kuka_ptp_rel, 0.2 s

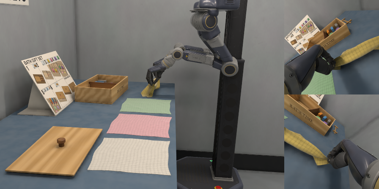R joints -4 -28 -20 127 -26 -57 28, 343 -115 86, 15 4 -99, 99 -7 15, 0, tips 16 36 123, 21 48 125, 4 46 125, -13 47 121, -28 49 110. L joints 27 -32 -37 125 -16 -52 -1, 357 99 86, 16 -5 -99, -99 6 -16, 0, tips 14 -37 122, 20 -45 124, 4 -50 124, -12 -47 122, -27 -49 109. Torso joints 635. Base. Camera 247 1848 475, 9 -96 -26, -99 -10 2

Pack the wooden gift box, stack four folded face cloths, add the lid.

R: PTP_REL {A1 -0.32, A2 -5.31, A3 -0.30, A4 -1.28, A5 -4.96, A6 7.03, A7 3.80}
L: PTP_REL {A1 -2.99, A2 -4.57, A3 4.36, A4 -0.65, A5 0.94, A6 6.74, A7 -1.08}
L: GRIP(0.1)
SET_torso({t1 0.8})
